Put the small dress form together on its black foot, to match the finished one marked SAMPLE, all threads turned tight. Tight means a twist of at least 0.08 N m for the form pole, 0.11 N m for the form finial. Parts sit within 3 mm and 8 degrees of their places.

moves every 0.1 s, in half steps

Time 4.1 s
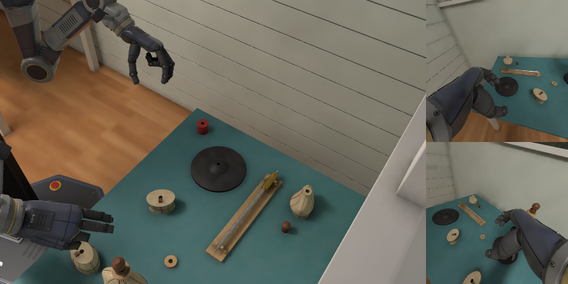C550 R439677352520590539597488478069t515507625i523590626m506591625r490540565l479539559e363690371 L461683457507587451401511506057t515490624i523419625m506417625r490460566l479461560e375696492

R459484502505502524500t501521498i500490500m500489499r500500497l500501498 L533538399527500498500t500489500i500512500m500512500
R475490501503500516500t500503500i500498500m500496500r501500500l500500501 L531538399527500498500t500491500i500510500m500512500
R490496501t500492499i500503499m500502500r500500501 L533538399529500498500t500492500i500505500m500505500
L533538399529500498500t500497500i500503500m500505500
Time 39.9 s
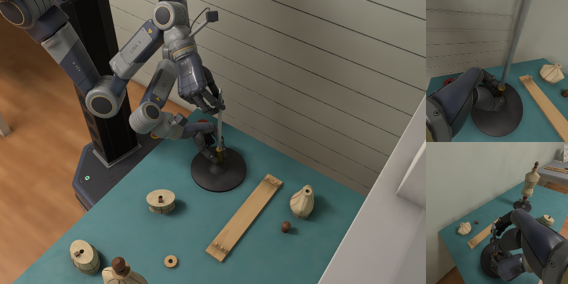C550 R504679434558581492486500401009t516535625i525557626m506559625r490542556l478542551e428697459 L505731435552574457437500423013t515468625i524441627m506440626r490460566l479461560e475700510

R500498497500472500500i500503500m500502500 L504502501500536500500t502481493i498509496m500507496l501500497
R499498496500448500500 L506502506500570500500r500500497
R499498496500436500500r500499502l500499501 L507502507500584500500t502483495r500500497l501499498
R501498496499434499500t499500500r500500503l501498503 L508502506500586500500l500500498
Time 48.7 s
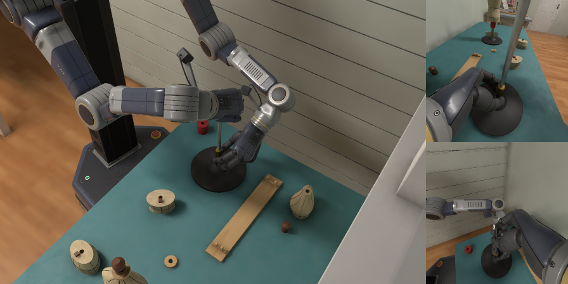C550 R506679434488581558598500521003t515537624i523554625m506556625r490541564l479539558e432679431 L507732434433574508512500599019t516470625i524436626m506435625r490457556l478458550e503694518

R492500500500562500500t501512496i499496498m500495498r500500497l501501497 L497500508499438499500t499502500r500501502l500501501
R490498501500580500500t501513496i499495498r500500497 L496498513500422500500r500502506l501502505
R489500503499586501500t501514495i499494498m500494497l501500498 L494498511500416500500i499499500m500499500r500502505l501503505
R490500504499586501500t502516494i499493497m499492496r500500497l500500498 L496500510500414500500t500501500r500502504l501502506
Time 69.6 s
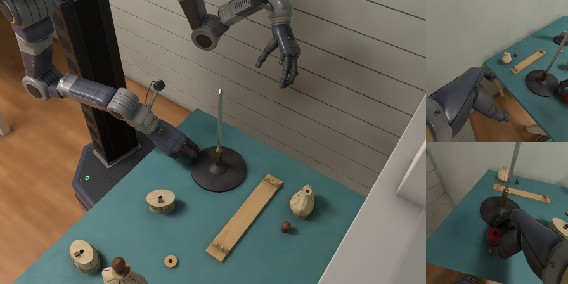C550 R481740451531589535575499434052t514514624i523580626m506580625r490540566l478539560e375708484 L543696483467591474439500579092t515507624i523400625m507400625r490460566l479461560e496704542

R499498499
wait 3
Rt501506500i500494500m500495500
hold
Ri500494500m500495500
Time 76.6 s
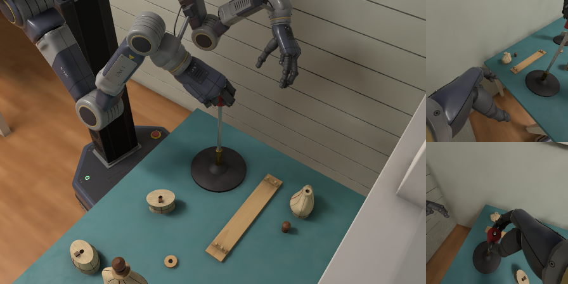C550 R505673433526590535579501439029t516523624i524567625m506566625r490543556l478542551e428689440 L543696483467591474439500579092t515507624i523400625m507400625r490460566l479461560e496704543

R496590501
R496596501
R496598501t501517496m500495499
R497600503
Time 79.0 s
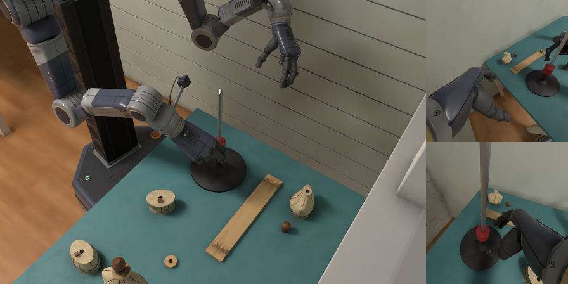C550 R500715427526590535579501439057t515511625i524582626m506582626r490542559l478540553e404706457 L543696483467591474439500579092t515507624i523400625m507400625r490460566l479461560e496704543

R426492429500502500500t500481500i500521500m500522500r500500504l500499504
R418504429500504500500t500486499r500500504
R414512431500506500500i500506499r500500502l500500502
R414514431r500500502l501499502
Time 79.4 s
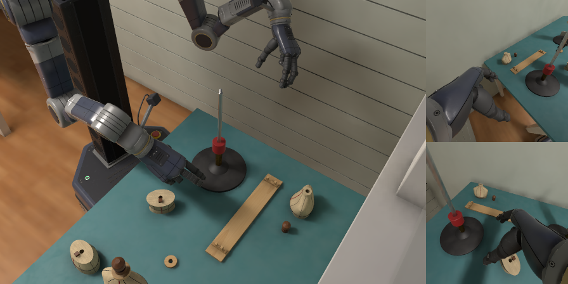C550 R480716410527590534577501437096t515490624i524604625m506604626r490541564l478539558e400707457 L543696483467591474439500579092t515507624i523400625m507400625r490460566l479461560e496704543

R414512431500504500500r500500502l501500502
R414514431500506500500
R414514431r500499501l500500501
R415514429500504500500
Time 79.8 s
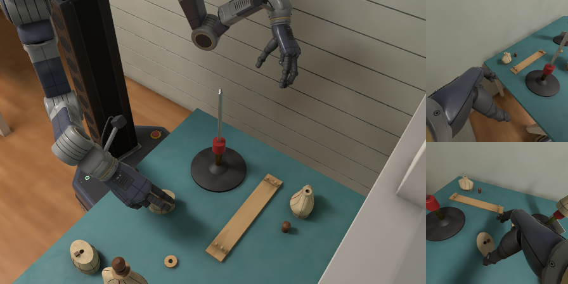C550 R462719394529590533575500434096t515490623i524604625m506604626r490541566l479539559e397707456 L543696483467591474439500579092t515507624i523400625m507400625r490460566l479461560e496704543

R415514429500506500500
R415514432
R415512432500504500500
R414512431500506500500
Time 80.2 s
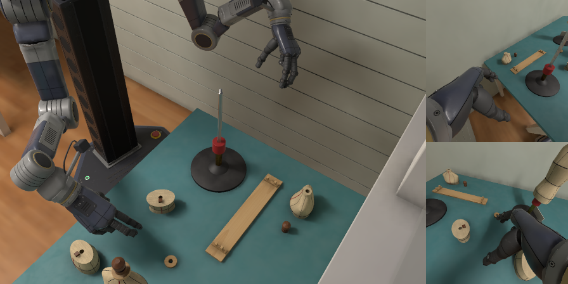C550 R445721381530590533573500432096t515490623i524604625m506604626r490540566l479539559e396705450 L543696483467591474439500579092t515507624i523400625m507400625r490460566l479461560e496704543

R414512431500506500500
R417512431
R417512431499504501500e476476448
R418512435499506501500
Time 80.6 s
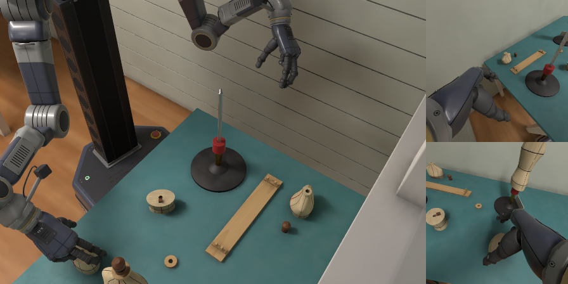C550 R425725363531590532570500429096t515490623i524604625m506604626r490540566l479539559e392701439 L543696482467591474439500579092t515507624i523400625m507400625r490460566l479461560e496704543

R434510448
R453506465499502499500
R476502482
R493500496499502501500
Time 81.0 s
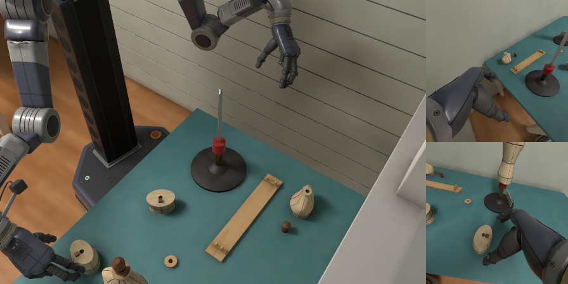C550 R416726356533589531569500428096t515489623i524604625m506604626r490540566l479539559e388697432 L543696482467591474439500579092t515507624i523400625m507400625r490460566l479461560e496704543

hold
hold
hold
hold
R499498501
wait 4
R501498501
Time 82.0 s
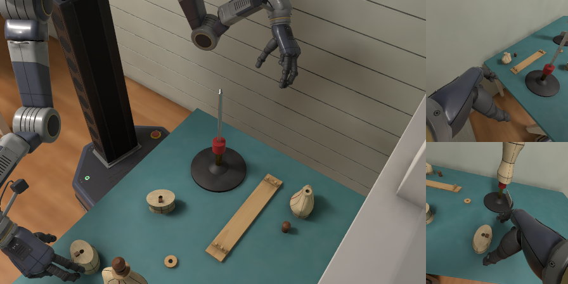C550 R416726357532590531569500428096t515489623i524604625m506604626r490540566l479539559e388697432 L543696482467591474439500579092t515507624i523400625m507400625r490460566l479461560e496704543

hold
hold
hold
R510514510
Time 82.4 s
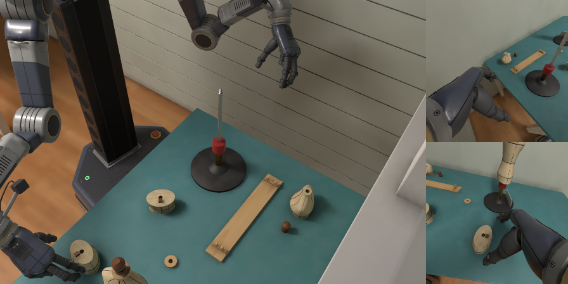C550 R416727357532590530569500428096t515489623i524604625m506604626r490540566l479539559e389697432 L543696482467591474439500579092t515507624i523400625m507400625r490460566l479461560e496704543

R520532520
R524542524
R521542521
R516536516
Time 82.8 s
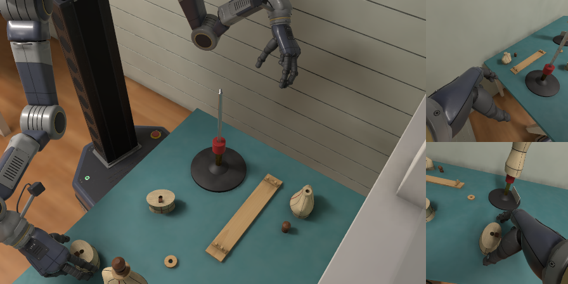C550 R421736361532590531569500428096t515489623i524604625m506604626r490540566l479539559e390700437 L543696483467591474439500579092t515507624i523400625m507400625r490460566l479461560e496704543

R508528508
R503516506
hold
hold
hold
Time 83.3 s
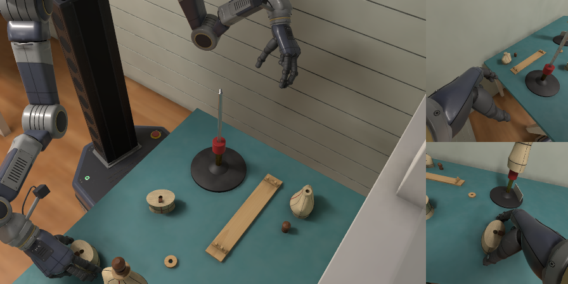C550 R422739362532590531569500428096t515489623i524604625m506604626r490540566l479539559e391701439 L543696482467591474439500579092t515507624i523400625m507400625r490460566l479461560e496704543

Rt500507501i500494501m500497500
Rt500508501i500493501m500496500
Rm500496500
Rt500505500i500496500m500496500
Rt500504500i500496500m500496500
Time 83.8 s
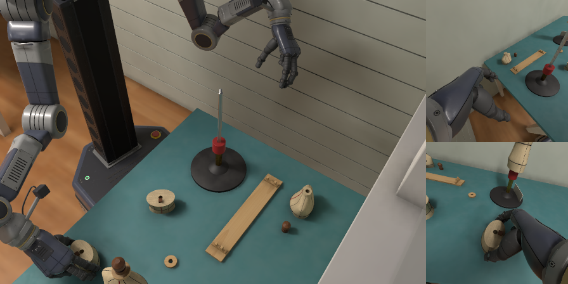C550 R422739362532590531569500428087t515497625i524597626m506600626r490540566l479539559e391701439 L543696482467591474439500579092t515507624i523400625m507400625r490460566l479461560e496704543

Rt500504500m500496500
Rt500505500i500497500m500495500
Rt500499500i500501500m500495500
Rt500499500m500495500
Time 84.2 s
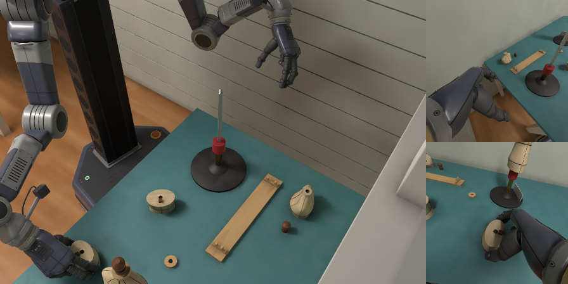C550 R422739362532590531569500428080t515499624i524595626m506594626r490540566l479539559e391701439 L543696482467591474439500579092t515507624i523400625m507400625r490460566l479461560e496704543

Rt500506501i500498500m500499500
Rt501516501i499494501m500497500r500500498l500501498
Rt501524500i499490501m500493500r500500497l501500497
Ri499490500m500490499l501501497
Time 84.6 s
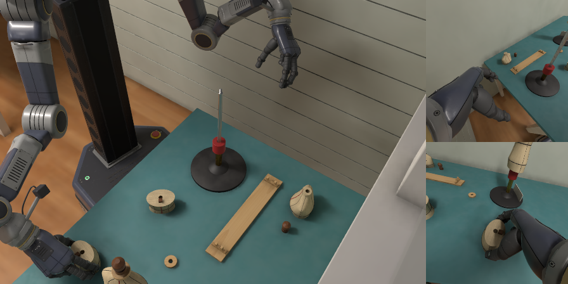C550 R422739362532590531569500428077t515503625i524594626m506594626r490540564l479539558e391701439 L543696482467591474439500579092t515507624i523400625m507400625r490460566l479461560e496704543

Ri499489500r500500497l501501497
Rr500500497
Ri499489501l500500498
Rr500500497l500500498
R499496501
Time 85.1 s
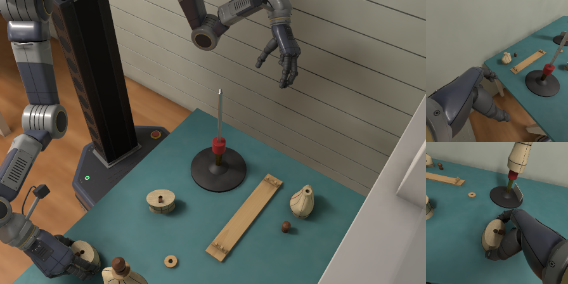C550 R422739362532590531569500428076t515503625i524594625m506594625r490540559l479540554e391701439 L543696482467591474439500579092t515507624i523400625m507400625r490460566l479461560e496704543

R499480501r500501497l500501498
R501460501
R508434508
R521416521500498500500r499501499l500501499
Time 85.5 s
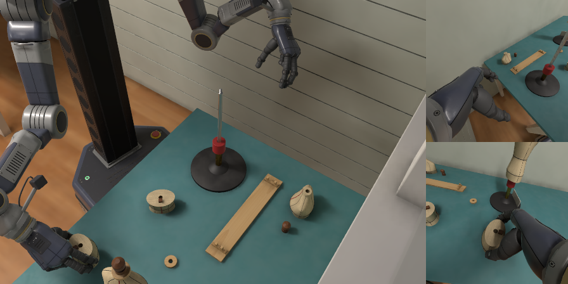C550 R423728363532590530569500428076t515503625i524594625m506594625r490541557l479541552e391701439 L543696482467591474439500579092t515507624i523400625m507400625r490460566l479461560e496704543

R541418538
R558428552
R565432559r500501499
R566432561
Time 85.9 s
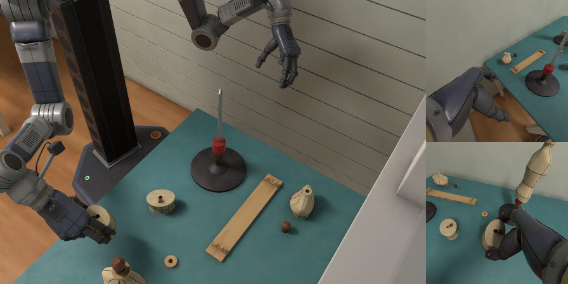C550 R436712374532590530569500428076t515503625i524594625m506594625r490542556l478542551e394703442 L543696483467591474439500579092t515507624i523400625m507400625r490460566l479461560e496704543

R565432559
R565434559
R565434559
R565432559
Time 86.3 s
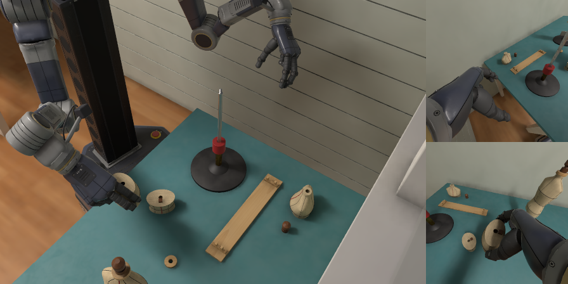C550 R451698387531590530569500428076t515503625i524594625m506594625r490542556l478542551e398703444 L543696483467591474439500579092t515507624i523400625m507400625r490460566l479461560e496704543

R565432559
R565432559501498499500
R565432557
R565434559
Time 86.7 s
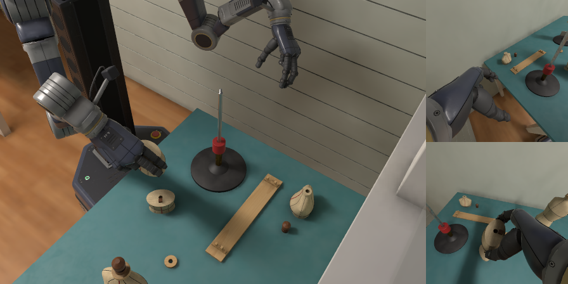C550 R466683399532590531570500428076t515503625i524594625m506594625r490542556l478542551e404700440 L543696483467591474439500579092t515507624i523400625m507400625r490460566l479461560e496704543

R565434559
R565432559
R564432558
R565432559
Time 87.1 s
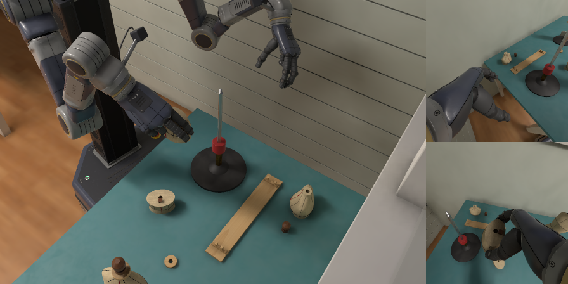C550 R480669412532590531570500428076t515503625i524594625m506594625r490542556l478542551e416693435 L543696483467591474439500579092t515507624i523400625m507400625r490460566l479461560e496704543

R565432559
R559436557
R548448545
R535462533
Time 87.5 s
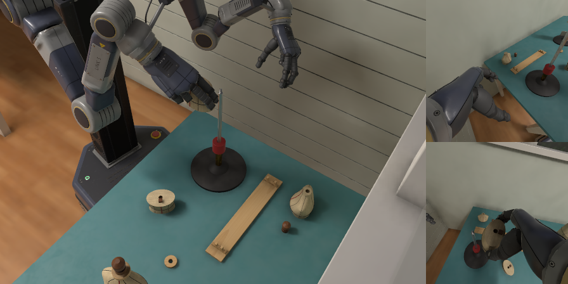C550 R493656423532590531570500428076t515503625i524594625m506594625r490542556l478542551e429683432 L543697483467591474439500579092t515507624i523400625m507400625r490460566l479461560e496704543

R516480518
hold
R497498500
hold
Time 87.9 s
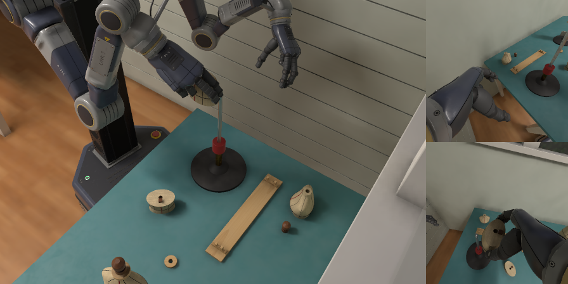C550 R494655424532590531570500428076t515503625i524594625m506594625r490542556l478542551e431681432 L543696483467591474439500579092t515507624i523400625m507400625r490460566l479461560e496704543

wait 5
R494500500
hold
hold
R497498500
Rt500519499
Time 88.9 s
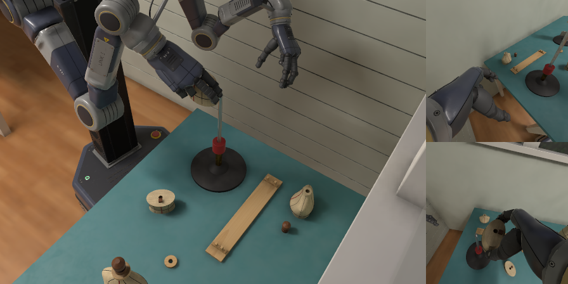C550 R494655424532590531570500429076t515503625i524594625m506594625r490542556l478542551e431681432 L543696483467591474439500579092t515507624i523400625m507400625r490460566l479461560e496704543

R500498503
R510500513
R521502524
R531504534
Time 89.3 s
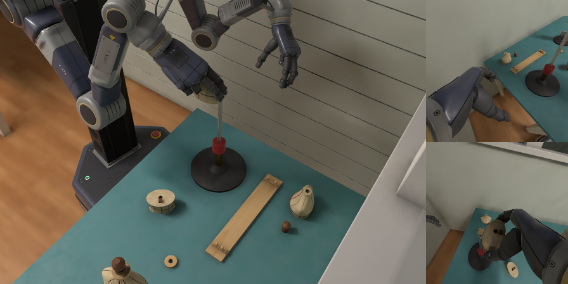C550 R498656427532590531570500429076t514503624i524594625m506593625r490542556l478542551e432681433 L543696483467591474439500579092t515507624i523400625m507400625r490460566l479461560e496704543

R534506537
R528504534e508498508
R520504525499502499500
R510510513
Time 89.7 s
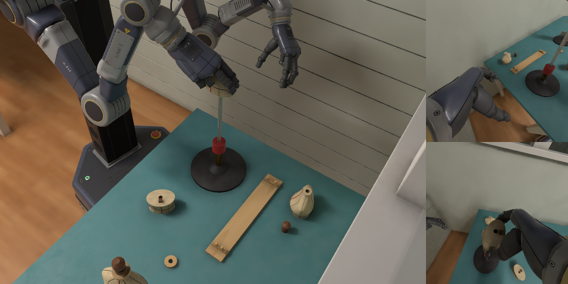C550 R504657433532590530569499428076t514503624i524594625m506593625r490542556l478542551e434681436 L543696483467591474439500579092t515507624i523400625m507400625r490460566l479461560e496704543

R501518504500500500500
R499520501
R497520500
R496520501
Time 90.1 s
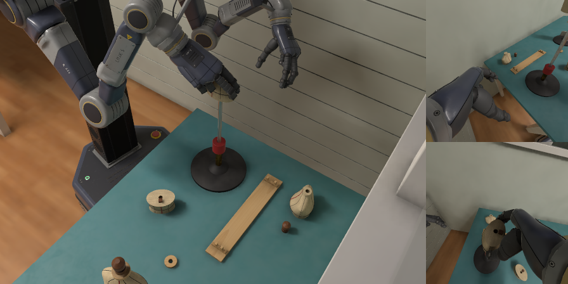C550 R504662434532590531570500428076t514503624i524594625m506593625r490542556l478542551e432684438 L543697483467591474439500579092t515507624i523400625m507400625r490460566l479461560e496704543

R496518501
R497510500t502520500
hold
R497500500
hold
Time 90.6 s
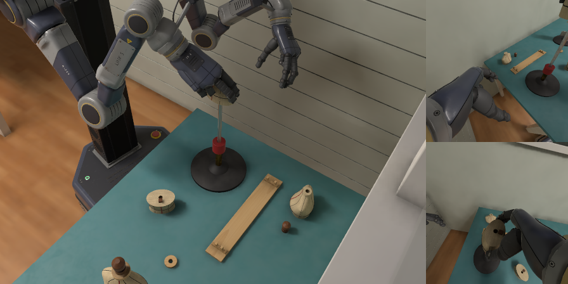C550 R504664434532590531570500428076t514503625i524594625m506593625r490542556l478542551e431686438 L543696483467591474439500579092t515507624i523400625m507400625r490460566l479461560e496704543

R497502500
R497526500
R497554500
R496576501
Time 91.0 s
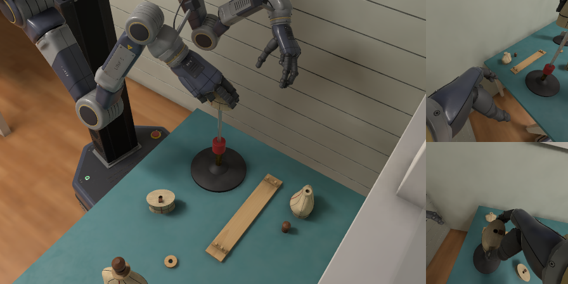C550 R504670434532590531570500428076t514503625i524594625m506593625r490542556l478542551e427690441 L543696483467591474439500579092t515507624i523400625m507400625r490460566l479461560e496704543

R497590500
R497598500
R497598500
R496592501
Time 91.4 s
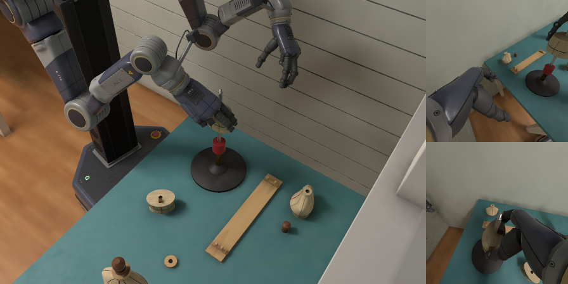C550 R504688434532590531570500428076t515503625i524594625m506593625r490542556l478542551e415701449 L543696483467591474439500579092t515507624i523400625m507400625r490460566l479461560e496704543

R497582500
R497558500
R497536500
R497522500
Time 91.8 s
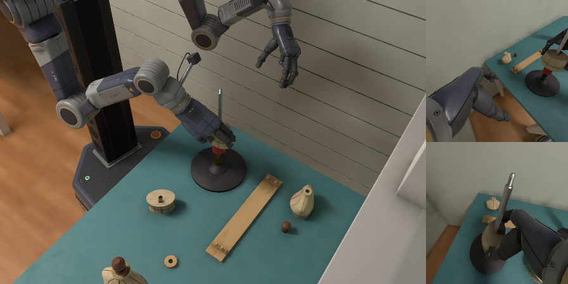C550 R504704434532590531570500428076t515503625i524594625m506593625r490542556l478542551e408705455 L543696483467591474439500579092t515507624i523400625m507400625r490460566l479461560e496704543

R497516500
R497508500
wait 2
Rt500510500i499494501m500495500
R499498501t499500500i499500500m500500501
Rt500498500i500501500m500502500
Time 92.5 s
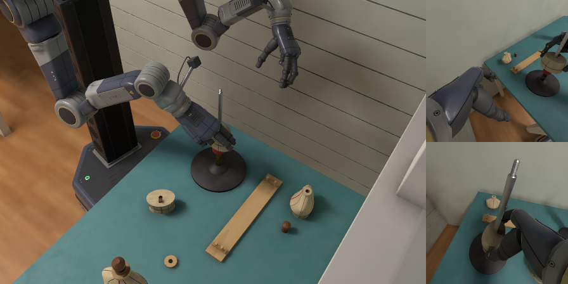C550 R504707434532590530569500428079t515501624i524595625m506594626r490542556l478542551e407705456 L543697483467591474439500579092t515507624i523400625m507400625r490460566l479461560e496704543

R496498499t500497500i500503500m500503500
R484496490t500497500i500504500m500504499
R472492477t500492500i500507500m500507500r500499502l500499501
R456484459t500489499m500510500r500497503l500500503
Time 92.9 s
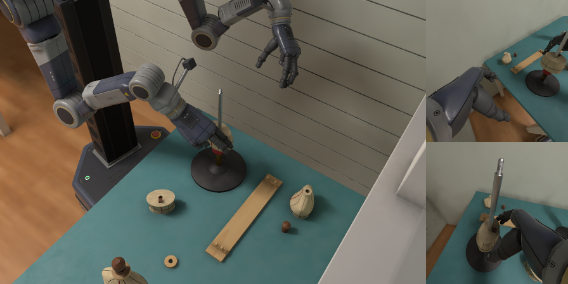C550 R501706431532590530569500428088t515497625i524600625m506599625r490542557l478542551e405706456 L543697483467591474439500579092t515507624i523400625m507400625r490460566l479461560e496704543

R446480446500496500500i500506499r500498506l500499504
R443496443500484500500r500499504
R449514446500472500500r500500503l501497504
R456526450500466500500r500500502l501498503
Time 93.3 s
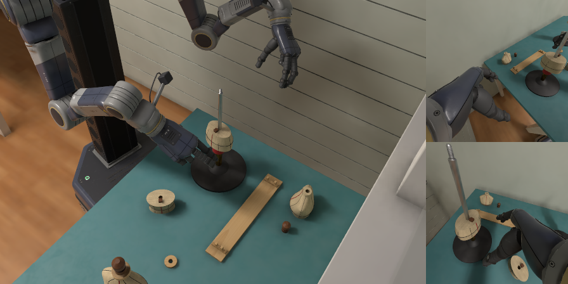C550 R489707418527590535579500439096t515488623i524605625m506607625r490540562l478539557e402706454 L543696483467591474439500579092t515507624i523400625m507400625r490460566l479461560e496704543

R462530453500464500500r500500502l501499503
R463532455500464500500r500500502
R463532458499464501500r500500502l500500502
R463532458497464500500r500500502l500500501
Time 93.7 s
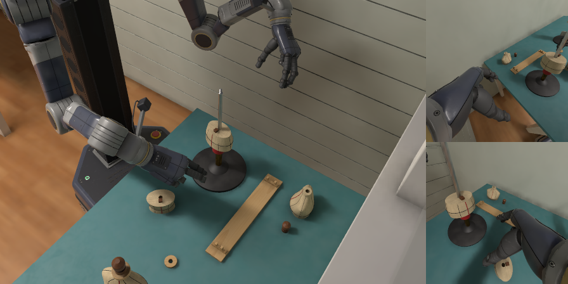C550 R481714409516590540593500463096t515488623i524605625m506607625r490540565l479539559e402704448 L543696483467591474439500579092t515507624i523400625m507400625r490460566l479461560e496704543

R463532458499464499500
R463530458500464500500
R465530459499466501500
R465532459499466501500
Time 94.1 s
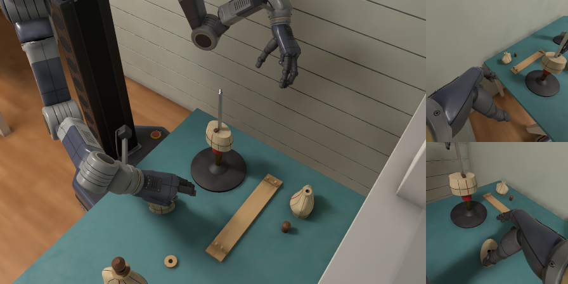C550 R473720401506590543599500486096t515488623i524605625m506607625r490540566l479539560e403700439 L543696483467591474439500579092t515507624i523400625m507400625r490460566l479461560e496704543

R465530462500466500500
R472522469499472499500
R480516480497480500500
R490508490
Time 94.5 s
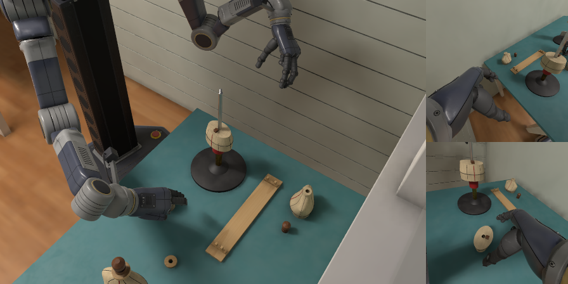C550 R467726393497590543600500508096t515488623i524605625m506607625r490540566l479539560e404694431 L543696482467591474439500579092t515507624i523400625m507400625r490460566l479461560e496704543

hold
R499498501500500500500
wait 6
R500500503
hold
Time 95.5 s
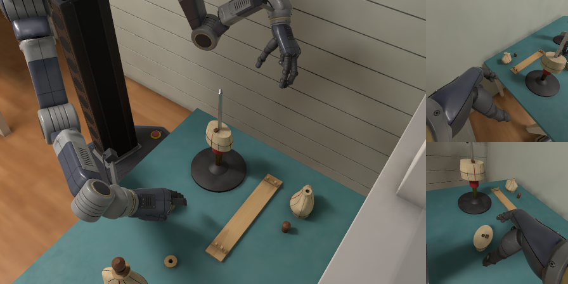C550 R467726393497590543600500508096t515488623i524605625m506607625r490540566l479539560e404694430 L543696483467591474439500579092t515507624i523400625m507400625r490460566l479461560e496704543

hold
hold
R499514516t500505501i500496501m500495500
R499532527
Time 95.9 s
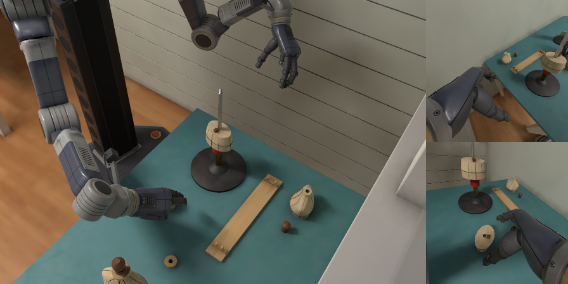C550 R467728395497590543600500508096t515491624i524601626m506604625r490540566l479539560e403695432 L543696482467591474439500579092t515507624i523400625m507400625r490460566l479461560e496704543

R497542531i500497500m500495500
R497542528t500506501m500499500
R497536523t500500501m500499500
R499528513
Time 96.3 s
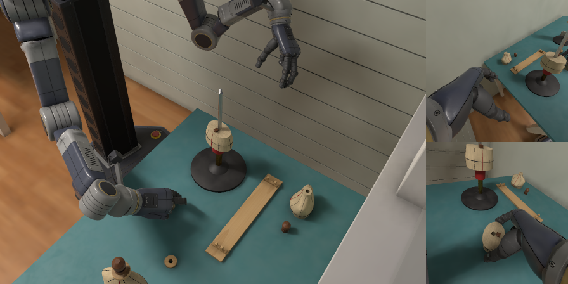C550 R467737401497590543600500508090t515494625i523596627m506601625r490540566l479539560e402699437 L543696483467591474439500579092t515507624i523400625m507400625r490460566l479461560e496704543

R500516506
Ri500501499
Ri500502499
Ri500503498
Ri501509496
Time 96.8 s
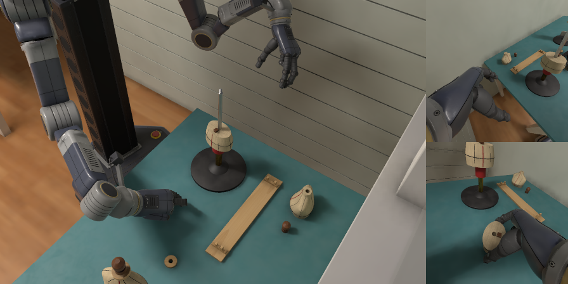C550 R467738401497590543600500508090t515493625i523595627m506601625r490540566l479539560e402699438 L543696483467591474439500579092t515507624i523400625m507400625r490460566l479461560e496704543

Rt500503500i501512497m500496500
Ri500509498m500495500
Rt500503500m500495500
Rt500503499m500495500
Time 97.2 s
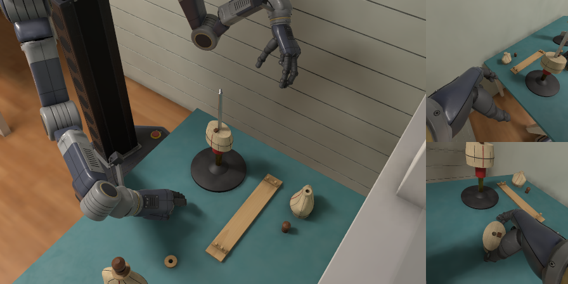C550 R467738401497590543600500508089t515496625i524604625m506596625r490540566l479539560e402699438 L543696483467591474439500579092t515507624i523400625m507400625r490460566l479461560e496704543

Rt500503500m500495500
Rt500504500m500495500
Rt500505500m500495500
Rm500495500
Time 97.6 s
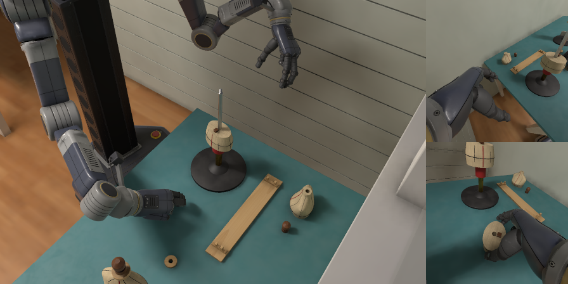C550 R467738401497590543600500508082t515501625i523604625m506590625r490540566l479539560e402699438 L543696483467591474439500579092t515507624i523400625m507400625r490460566l479461560e496704543

Rt500504500m500495500
Rt500504500m500495500
Rt500504500m501495500
Rt500504500m501495500
